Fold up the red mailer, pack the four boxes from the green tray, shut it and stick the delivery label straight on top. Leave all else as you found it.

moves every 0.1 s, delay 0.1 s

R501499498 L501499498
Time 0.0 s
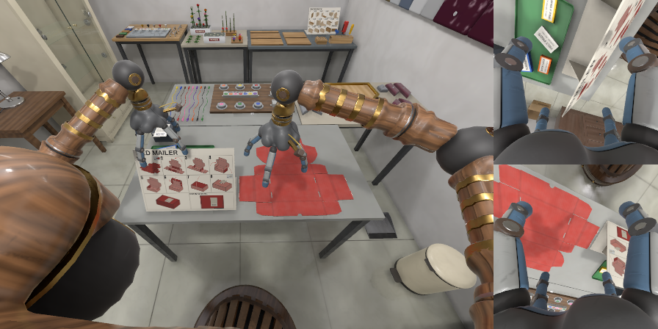C550 R525629370500600500407500536195t500390679i609500679m500609679r391500679e616568319 L412633395500600500593500464195t500610679i610500679m500390679r390500679e357604316

R501498498 L501497499
R501494499e498495501 L500493499e501494502
R500488499e498489501 L500488498e501488501
R500483498e498484501 L501483498e501483501
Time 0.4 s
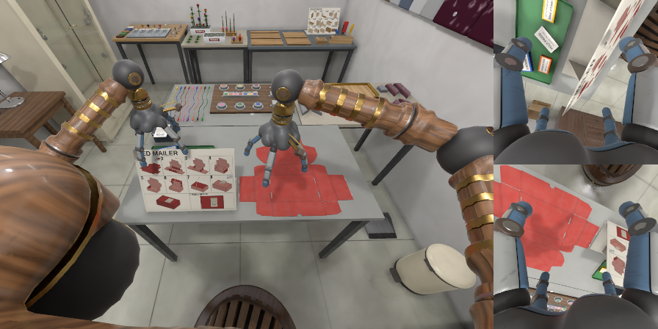C550 R525629370500600500407500536195t500390679i609500679m500609679r391500679e616568319 L412633395500600500593500464195t500610679i610500679m500390679r390500679e356604316

R500479497e498481501 L501478498e501480502
R501474498e498478501 L501474498e501477504
R501474499e498478501 L501473499e501477504
R501476499e498479501 L500475499e501477503
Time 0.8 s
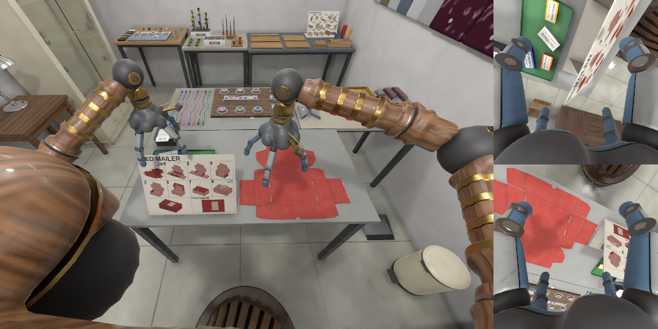C550 R525628370500600500407500536195t500390679i609500679m500609679r391500679e616567319 L412632395500600500593500464195t500610679i610500679m500390679r390500679e356604317

R501478499e498480501 L500478499e501478502
R500478498e498480501 L501479498e501479502
R500478498e498480501 L501478498e501480502
R501478498e498480501 L501477498e501479502
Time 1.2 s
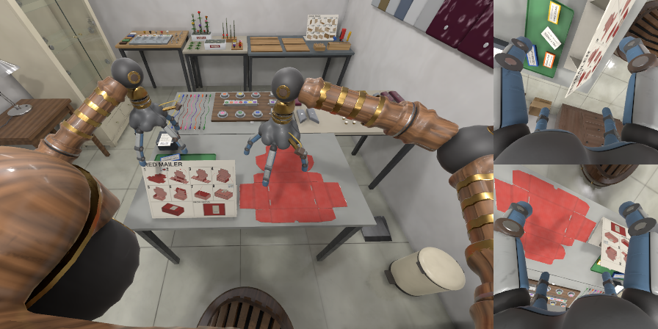C550 R525628369500600500407500536195t500390679i609500679m500609679r391500679e616567319 L412632395500600500593500464195t500610679i610500679m500390679r390500679e356603317

R501478498e498480501 L501478498e501479502
R501479498e498480501 L501478498e501479502
R501479499e498480501 L501478498e501479502
R501479499e498480501 L501478499e501479502
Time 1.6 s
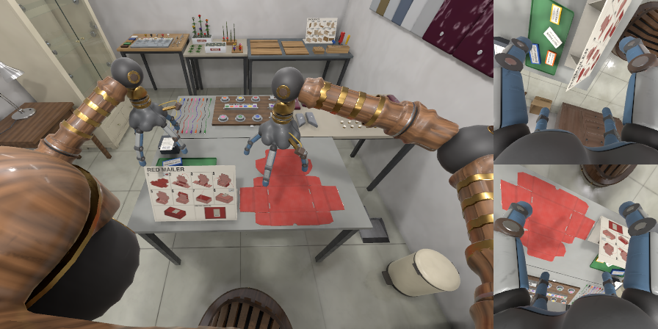C550 R525628370500600500407500536195t500390679i609500679m500609679r391500679e616567319 L412632394500600500593500464195t500610679i610500679m500390679r390500679e356603317

R500478498e498480501 L500478499e501479502
R500478498e498480501 L500478498e501479502
R501479498e498480501 L501479498e501480502
R501480498e498481501 L501479498e501480502
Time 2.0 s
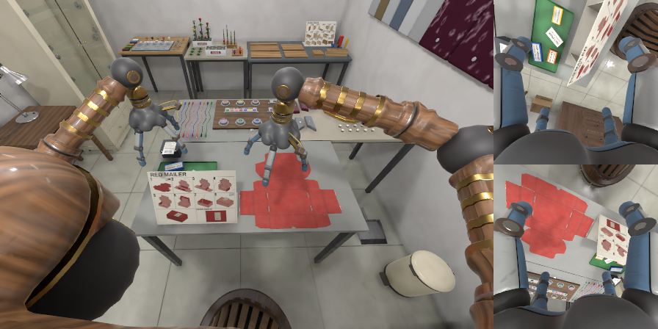C550 R525628369500600500407500536195t500390679i609500679m500609679r391500679e616567319 L412632395500600500593500464195t500610679i610500679m500390679r390500679e356603316

R501479498e498481501 L501479498e501480502
R501481498e498481501 L501480498e501481502
R501485498e498484501 L501485498e502484501
R501490498e498489501 L501491499e502489501
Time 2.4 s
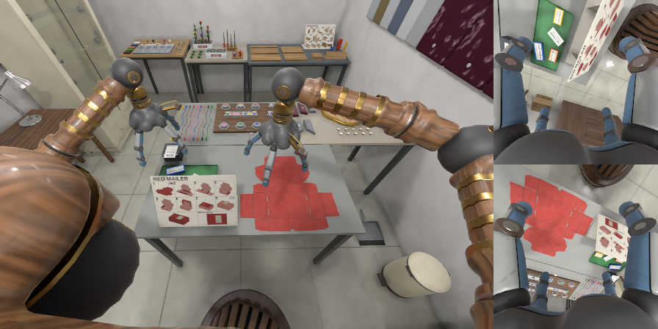C550 R525628369500600500407500536195t500390679i609500679m500609679r391500679e616567319 L412633394500600500593500464195t500610679i610500679m500390679r390500679e356604316

L500495499
L500498498
R500499499
hold
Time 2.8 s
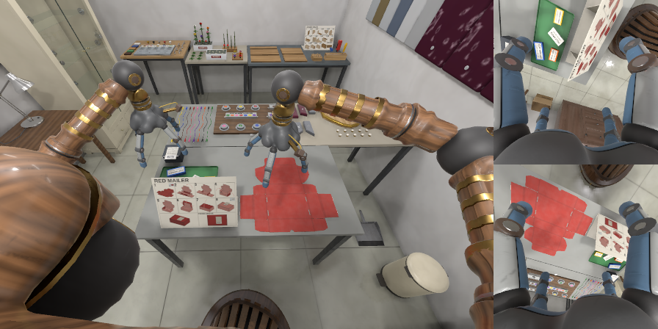C550 R525629369500600500407500536195t500390679i609500679m500609679r391500679e616568319 L412633394500600500593500464195t500610679i610500679m500390679r390500679e356604316

hold
R515511498502499506500t500503500i497500500m500497500r503500500 L501498498t500497500i496500500m500504500r504500500
R530524497504497511500t500509500i491500500m500491500r509500500 Lt500491500i491500500m500509500r509500500
R540531497505497514500t500512500i488500500m500488500r512500500 Lt500488500i488500500m500512500r512500500
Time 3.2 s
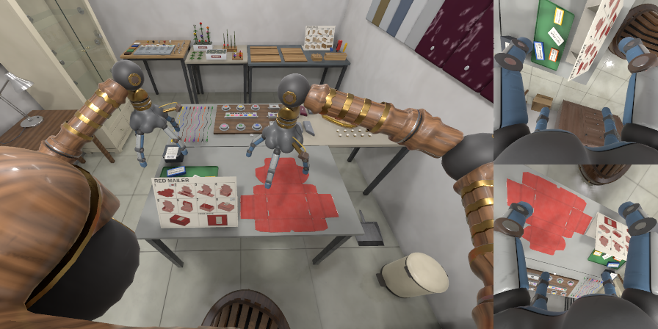C550 R529633369495600501406495535195t500393679i607500679m500607679r393500679e621570317 L412634394501600500593499464195t500608679i607500679m500393679r393500679e357604316

R541532497505497515500t500510500i489500500m500489500r511500500e544541455 Lt500490500i489500500m500511500r511500500
R540532498505497515500t500507500i489500500m500489500r511500500e539540452 Lt500493500i489500500m500511500r511500500
R537532498505497515500t500505500i489500500m500489500r511500500 Lt500495500i489500500m500511500r511500500
R537533498504497515500t500505500i489500500m500489500r511500500 Lt500495500i489500500m500511500r511500500
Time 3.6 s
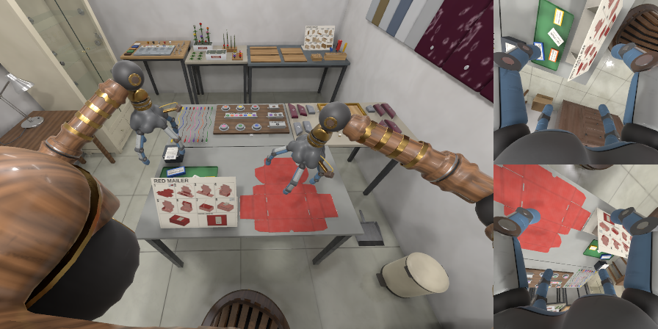C550 R546649370469595508409468528164t500406679i590500679m500590679r410500679e642594291 L412633395500600500593500464164t500594679i590500679m500410679r410500679e356604316

R536532498505497514500t500506500i489500500m500489500r511500500 Lt500494500i489500500m500511500r511500500
R531526498504497512500t500508500i489500500m500489500r511500500 Lt500492500i489500500m500511500r511500500
R524519498503498509500t500508500i489500500m500489500r511500500e506522473 Lt500492500i489500500m500511500r511500500
R516512499502499505500t500509500i489500500m500489500r511500500 Lt500491500i488500500m500512500r512500500
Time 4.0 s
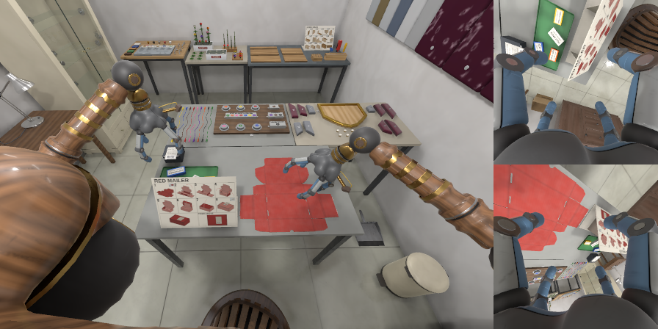C550 R559661370452587512416450521142t500415679i577500679m500577679r423500679e648609273 L411633395500600500593500464142t500585679i577500679m500423679r423500679e356604316

R508506499501500502500t500509500i489500500m500489500r511500500 Lt500491500i488500500m500512500r512500500
R503502499t500509500i488500500m500488500r512500500 Lt500491500i488500500m500512500r512500500
Rt500509500i488500500m500488500r512500500 Lt500491500i488500500m500512500r512500500
R501499498500500500500t500509500i488500500m500488500r512500500 Lt500491500i488500500m500512500r512500500
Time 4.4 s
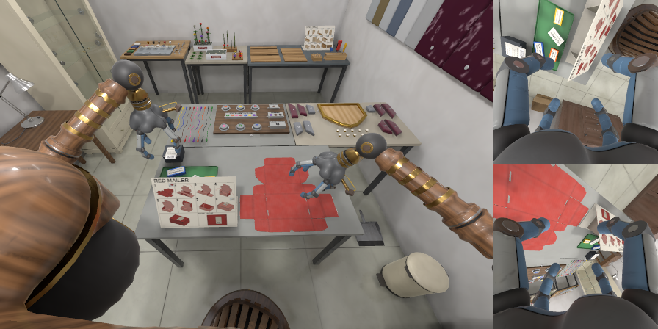C550 R561663370450586513417448521117t500427679i563500679m500563679r437500679e649611270 L411633395500600500593500464116t500573679i563500679m500437679r437500679e356604316

Rt500511500i487500500m500487500r513500500 Lt500489500i488500500m500512500r512500500
Rt500512500i487500500m500487500r513500500 Lt500488500i487500500m500513500r513500500
Rt500512500i487500500m500487500r513500500 Lt500488500i487500500m500513500r513500500
R501499498t500513500i487500500m500487500r513500500 L501498498t500487500i487500500m500513500r513500500
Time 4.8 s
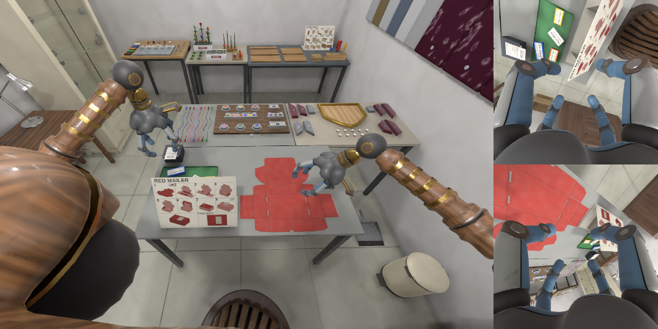C550 R561663370450586512417448521087t500441679i548500679m500548679r452500679e649611270 L412633395500600500593500464087t500559679i547500679m500453679r453500679e356604316

R501498497t500513499i487500499m500487499r513500499 L501498497t500487500i487500500m500513500r513500500
Rt500513499i494500499m500494499r506500499 Lt500487500i494500500m500506500r506500500
Rt500513500i495500500m500495500r505500500 Lt500487500i495500500m500505500r505500500
Rt500512500 Lt500496499i497500499m500503499r503500499
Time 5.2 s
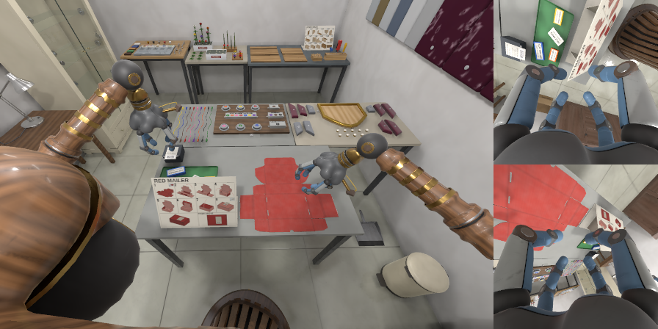C550 R562662369450586512417448521060t500458679i537500679m500537679r463500679e649611270 L412633394500600500593500464059t500542679i537500679m500463679r463500679e356604316

Rt500502499i492500498m500492498r508500498 Lt500493497i486500495m500514495r514500495
Rt500501500i499500500m500499500r501500500 Lt500496500i499500500m500501500r501500500
Rt500504499i495500498m500495498r505500498 Lt500497501
Rt500511497i489500495m500489495r511500495 Lt500498501r494500502
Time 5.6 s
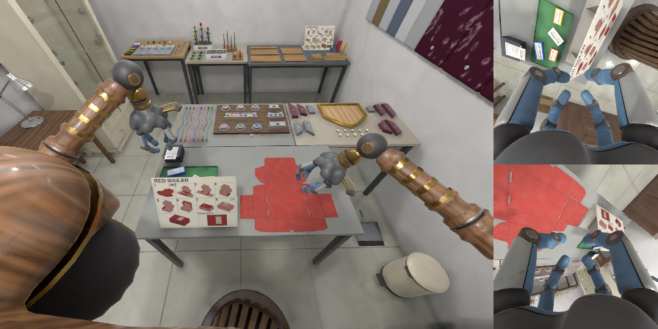C550 R562662369450586512417448521050t500463678i533500678m500533678r467500678e649611270 L412633394500600500593500464049t500536679i532500678m500468678r468500678e356604316

Rt500500501i502500501m500502501r498500501 L501500498501500500500
Rt500498501 L501503498502500499500i501500500m500499500
Rt500496502i508500503m500508503r492500503 L501508498504500499500e498504492
L501512497505500499500e496504488
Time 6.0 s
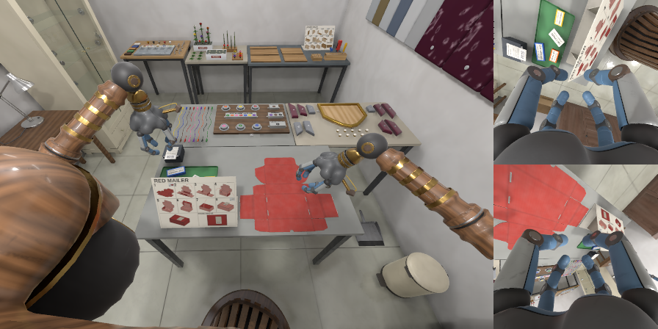C550 R561662369450586512417448521047t500466678i533500679m500533678r467500679e649611270 L412634394501600502593500464050t500535679i534500679m500466679r465500679e356605315

L501515497507501498500e495508482
L502517497509501497500e495511478
L503518496510501496500e495512474
L505518496511501496500e496514472
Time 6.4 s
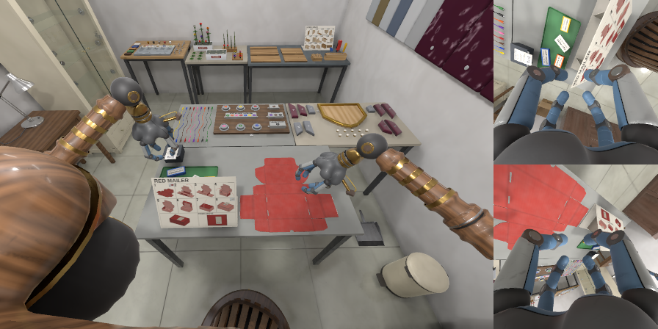C550 R562663369450586512417448521050t500465679i535500679m500535679r465500679e649611270 L413643394505599515593501463050t500535679i535500679m500466679r465500679e353610303

L507517496512502496500e497515469
L510515495513503495500e498516467
L513512494514503495500e499516465
L515509493515503495500e501517464
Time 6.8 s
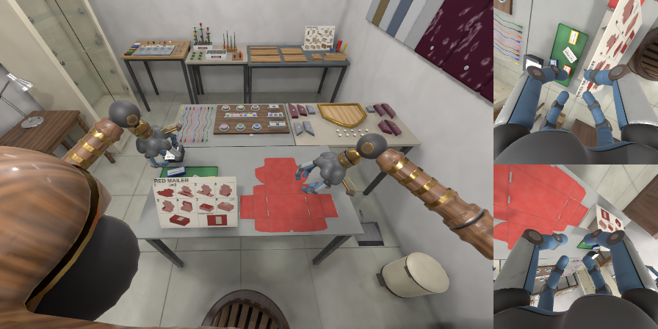C550 R562663370450586512417448521050t500465679i535500679m500535679r465500679e649611270 L417650394512593534592502460050t500535679i535500679m500465679r465500679e352617288

L517504493515503494500e503516464
L519500492515504494500e505516466
L520495492515504494500e506515468
L520492493514504494500e507514471
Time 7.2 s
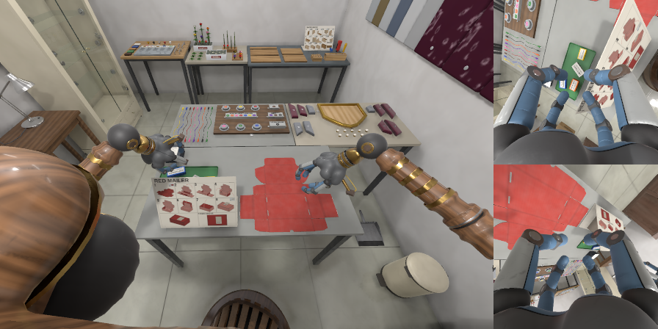C550 R562662370450586512417448521050t500465679i535500679m500535679r465500679e649611271 L425650392522582553590504456050t500535679i535500679m500465679r465500679e353623272

L519490493513503495500e508512474
L518489493512503496500e508511478
L515488494510502496500e507510482
L512489495508502497500e506509487
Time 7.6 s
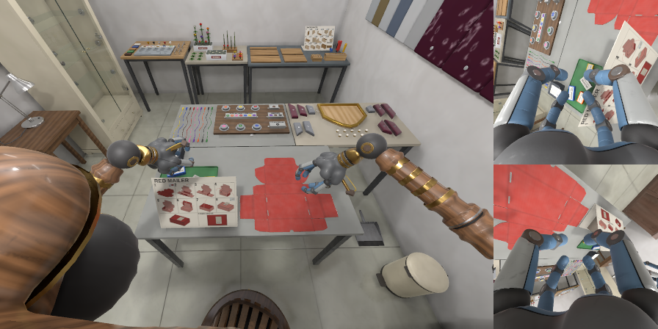C550 R562663370450586512417448521050t500465679i535500679m500535679r465500679e649611271 L432646391529571564588507453050t500535679i535500679m500465679r465500679e356627264

L509491495507502498500e504505489
L506495496504501498500e502503494
L502497498
hold
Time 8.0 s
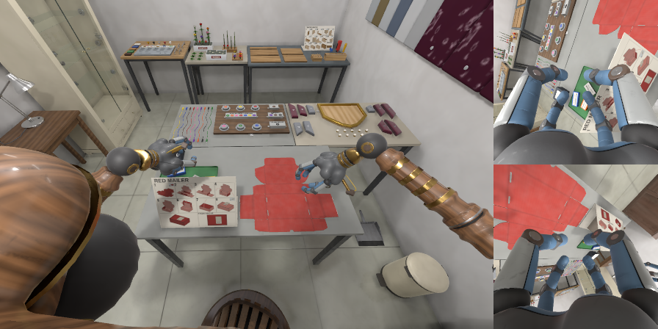C550 R562662370450586512417448521050t500465679i535500679m500535679r465500679e649611271 L436643390532565569588508452050t500535679i535500679m500465679r465500679e358630258

hold
L501499498
hold
Le507509501
Le516519500
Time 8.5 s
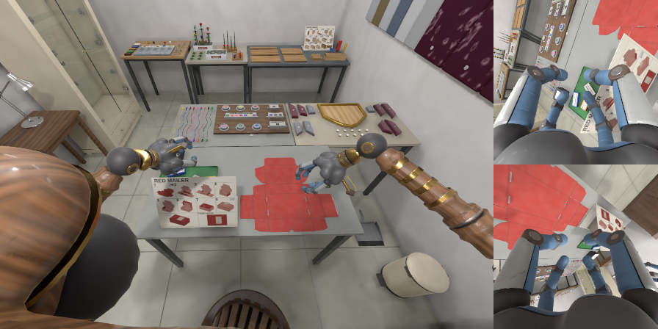C550 R562662370450586512417448521050t500465679i535500679m500535679r465500679e649611271 L436643390532565569587508452050t500535679i535500679m500465679r465500679e359631258

Le521525500
Le523527502
Le523526502
Le524524503
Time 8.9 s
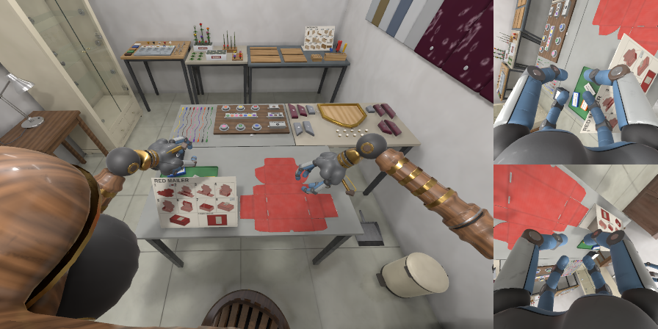C550 R562663370450586512417448521050t500465679i535500679m500535679r465500679e649611271 L436643390532564569587508452050t500535679i535500679m500465679r465500679e366640257

Le525523504
Le526523504
Le527523505
Le527522506
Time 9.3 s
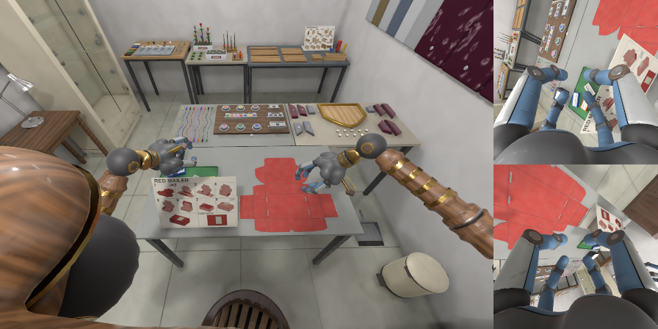C550 R561663370450586512417448521050t500465679i535500679m500535679r465500679e649611271 L436643390533564569587508452050t500535679i535500679m500465679r465500679e380652258

Le527520507
Le528519507
Le529518508
Le529517509
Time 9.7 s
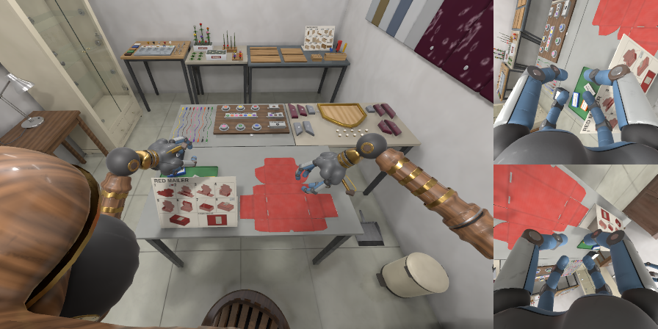C550 R561663370450586512417448521050t500465679i535500679m500535679r465500679e649611271 L436643390533564569587508452050t500535679i535500679m500465679r465500679e393661260

Le530516509
Le530515510
L500499499e530514511
Le530512511
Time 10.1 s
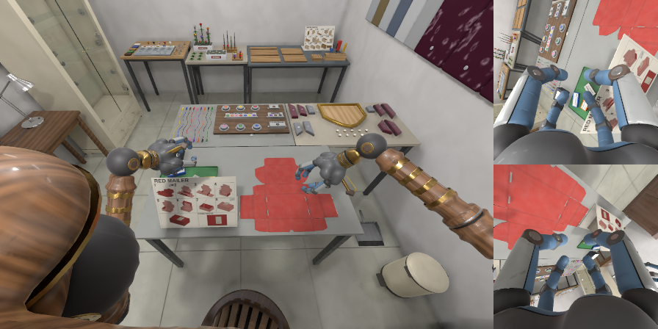C550 R561663370450586512417448521050t500465679i535500679m500535679r465500679e649611271 L436643390533564569587508452050t500535679i535500679m500465679r465500679e406667263

Le530511511
Le530510511
Le522507509
hold
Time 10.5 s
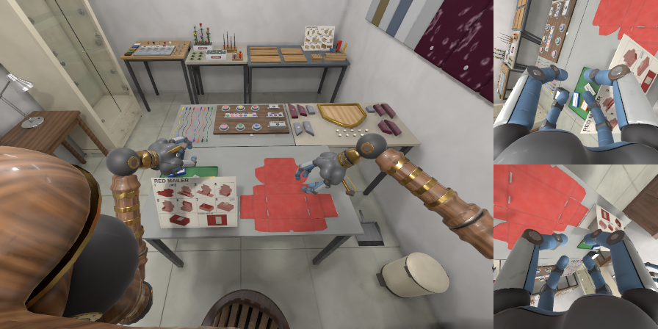C550 R561663370450586512417448521050t500465679i535500679m500535679r465500679e649611271 L436643390533564569587508452050t500535679i535500679m500465679r465500679e418671267

hold
hold
hold
hold
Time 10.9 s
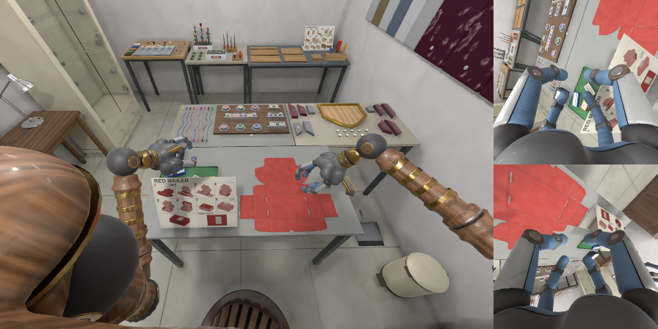C550 R561663370450586512417448521050t500465679i535500679m500535679r465500679e649611271 L435643390532565569587508452050t500535679i535500679m500465679r465500679e419671267

L501501498
L502501498500500499500
L502501498
L503502498499501499500
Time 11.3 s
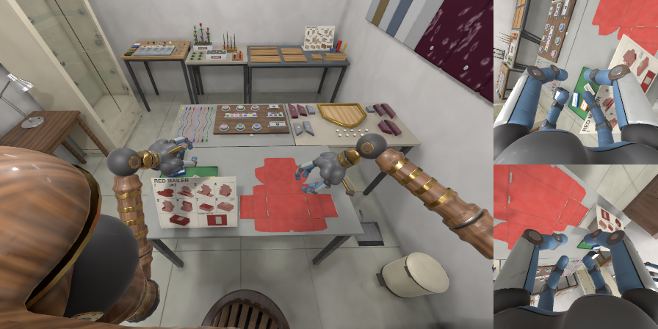C550 R561663370450586512417448521050t500465679i535500679m500535679r465500679e649611271 L436644390533564569588507452050t500535679i535500679m500465679r465500679e420672267

L504503498499501498500
L505503497
L505504497499500498500
L506504497499501498500
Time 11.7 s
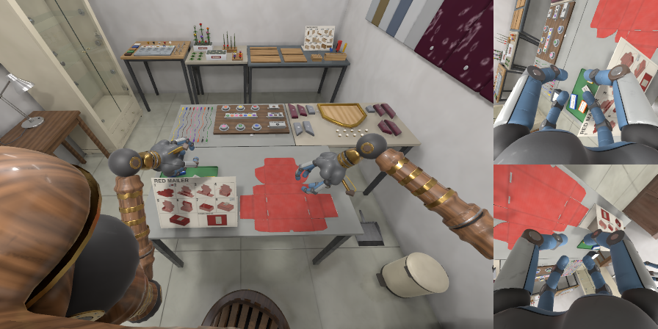C550 R561663370450586512417448521050t500465679i535500679m500535679r465500679e649611271 L438645389535564568587505451050t500535679i535500679m500465679r465500679e421672266

L507504497499501497500
L508505497498501497500
L508505497498501497500e508503503
L509505498498501497500e510503503
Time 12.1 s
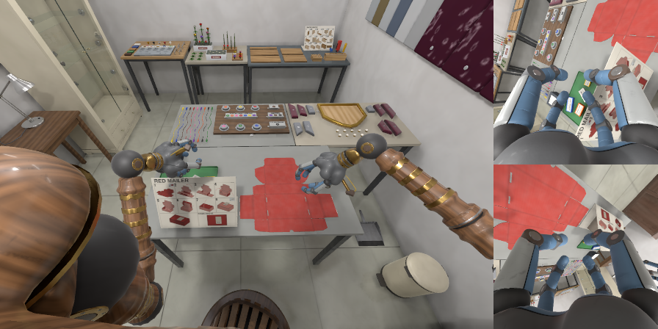C550 R561663370450586512417448521050t500465679i535500679m500535679r465500679e649611271 L441647389538564566587500450050t500535679i535500679m500465679r465500679e423672266

L510504498498501496500e511502503
L511504497499502496500e511502502
L511504497499502496500e511503502
L512503498498502496500e513503505
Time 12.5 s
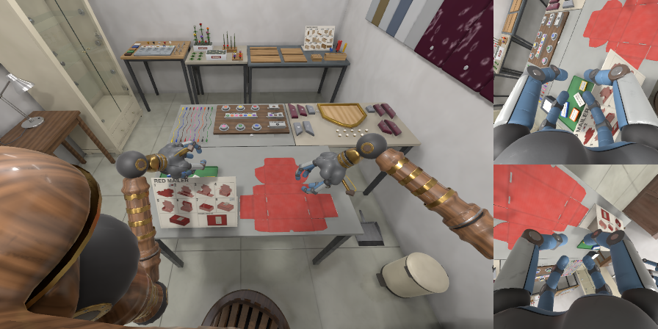C550 R561663370450586512417448521050t500465679i535500679m500535679r465500679e649611271 L446649388543564564586494449050t500535679i535500679m500465679r465500679e425673265

L513503499498502495500e514502504
L514503499499502495500e514502503
L514502499499502495500e514502504
L514501499498502495500e515502506
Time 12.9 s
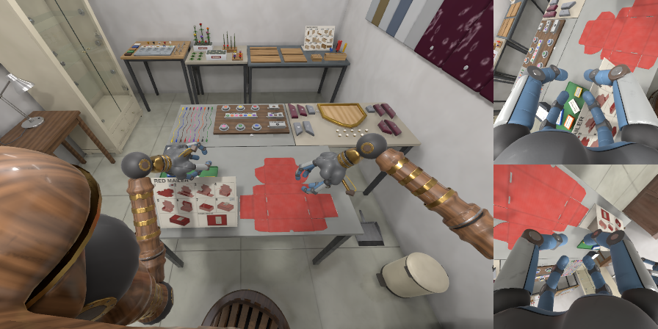C550 R561663370450586512417448521050t500465679i535500679m500535679r465500679e649611271 L452651388550562561583486446050t500535679i535500679m500465679r465500679e431674266

L514500500498502495500e515502507
L515499501499502495500e515502508
L516498501499502495500e514502508
L516497501499503495500e514502509
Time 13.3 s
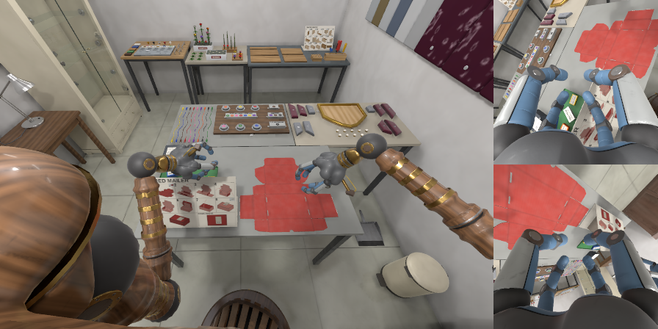C550 R561663370450586512417448521050t500465679i535500679m500535679r465500679e649611271 L459651389556559558580479444050t500535679i535500679m500465679r465500679e436674268

L516496502500503495500e514501510
L515495503500503495500e513501510
L515494503500503494500e512500511
L515493503500503494500e512500511
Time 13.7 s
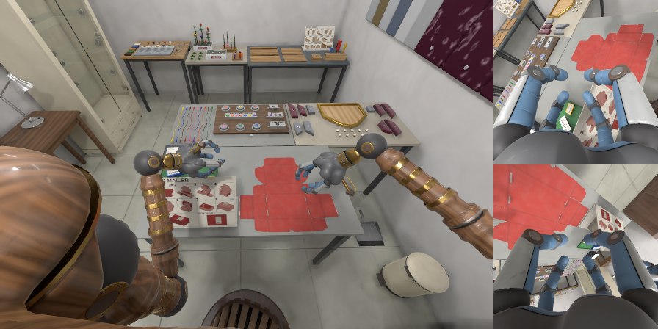C550 R561663370450586512417448521050t500465679i535500679m500535679r465500679e649611271 L467649390563554555576472441050t500535679i535500679m500465679r465500679e441675272

L514492504500503495500
L514490504500503495500
L514490505500503496500
L513489505501503496500
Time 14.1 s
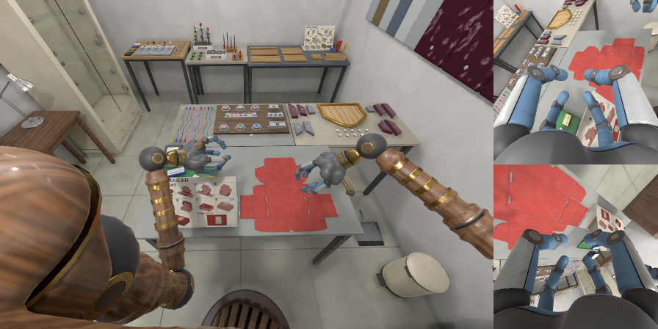C550 R561663370450586512417448521050t500465679i535500679m500535679r465500679e649611271 L474645392569549552571466438050t500535679i535500679m500465679r465500679e445674277

L513489505501503496500
L512488505501503496500e504498515
L511487505501504496500e501498515
L511485506501504496500e501497518
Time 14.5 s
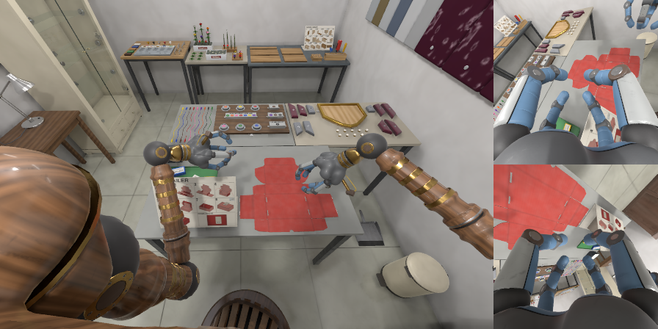C550 R561663370450586512417448521050t500465679i535500679m500535679r465500679e648611270 L479641395574545550566463435050t500535679i535500679m500465679r465500679e446674281

L511484507502504496500e501497520
L509486507502504497500e500497518
L508487505501504498500e498496517
L506488505501504498500e497496516
